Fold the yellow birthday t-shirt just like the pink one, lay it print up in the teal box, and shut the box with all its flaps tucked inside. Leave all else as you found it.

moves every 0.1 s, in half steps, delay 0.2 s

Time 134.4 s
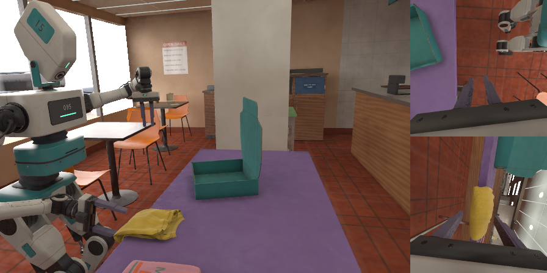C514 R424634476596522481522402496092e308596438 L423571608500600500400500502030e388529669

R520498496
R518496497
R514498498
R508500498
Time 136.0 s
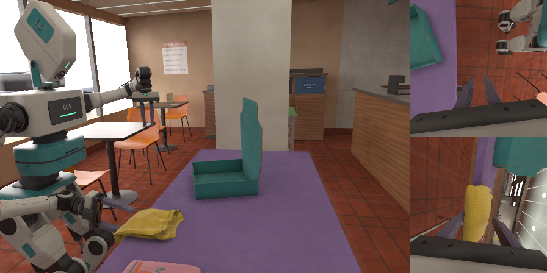C514 R430631475595525482525403495077e313595437 L423571608500600500400500502030e388529669

hold
R500500500500500500495
hold
R500500500500500500495
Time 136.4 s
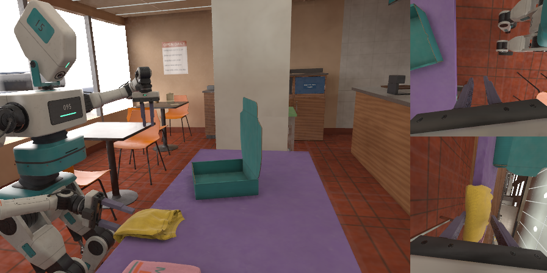C514 R430631475595526482526403495067e313595437 L423571608500600500400500502030e388529669

hold
R500500500500500500495
hold
R500500500500500500495
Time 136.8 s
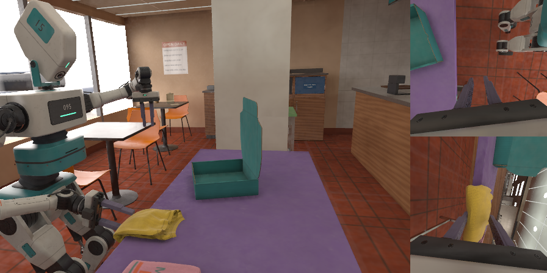C514 R430631475595526482526403495057e313595437 L423571608500600500400500502030e388529669

hold
R500500500500500500495
hold
R500500500500500500495
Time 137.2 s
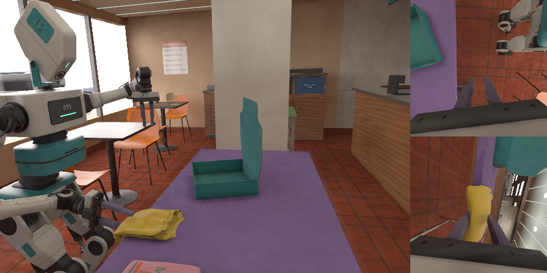C514 R430631475595526482526403495047e313595437 L423571608500600500400500502030e388529669

hold
R500500500500500500495
hold
R500500500500500500495
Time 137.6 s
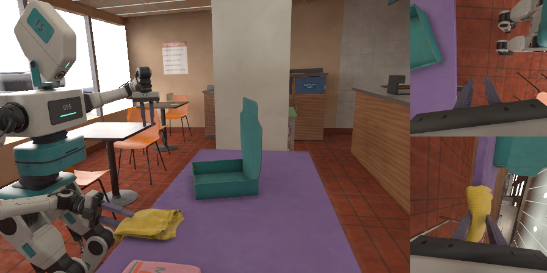C514 R430631475595526482526403495038e313595437 L423571608500600500400500502030e388529669

hold
R500500500500500500495
hold
R500500500500500500495
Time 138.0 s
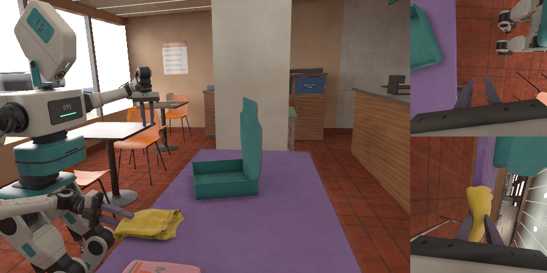C514 R430631475595526482526403495028e313595437 L423571608500600500400500502030e388529669

hold
R500500500500500500495
hold
R500500500500500500495
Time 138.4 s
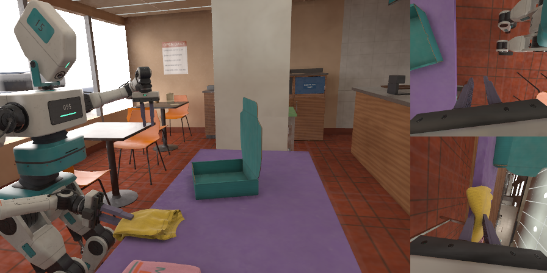C514 R430631475595526482526403495018e313595437 L423571608500600500400500502030e388529669

hold
R500500500500500500496
hold
R500500500500500500497
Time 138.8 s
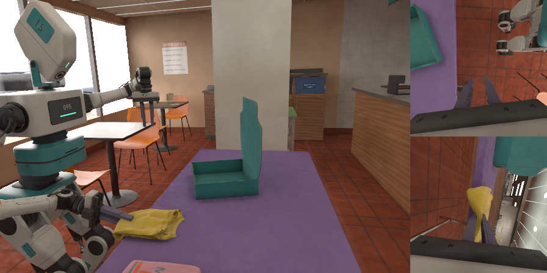C514 R430631475595526482526403495011e313595437 L423571608500600500400500502030e388529669

hold
hold
hold
R500500500500500500497
R500500500500500500505
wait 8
R504486499500500506500
R506472498502500514500
R506468498503500518500
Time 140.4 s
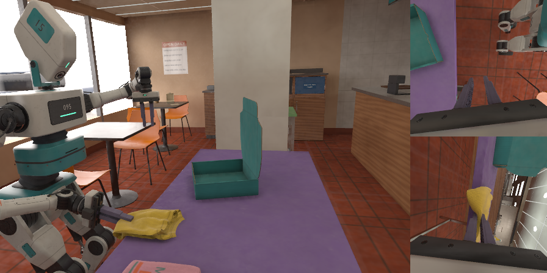C514 R430630475594528482527404495009e314594436 L423571608500600500400500502030e388529669

R506468498503500518500
R508466498503500516500
R510464499503500516500
R510464499503500516500
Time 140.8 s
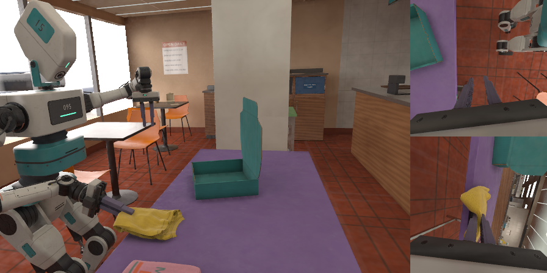C514 R431624474590539483538408493009e317591433 L423571608500600500400500502030e388529669

R510466499503500518500
R511464496504500520500
R513462496505500522500
R516462497505500522500
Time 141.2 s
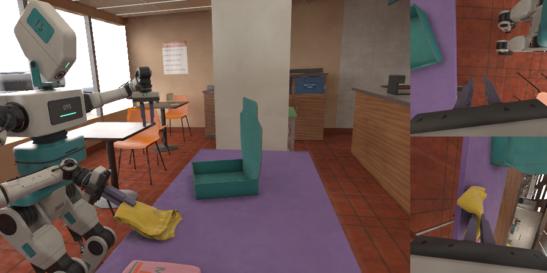C514 R434616474584551483550414491009e324588430 L423571608500600500400500502030e388529669

R518462499505500522500
R520460496505500522500
R518460497505500522500
R516462497505500522500
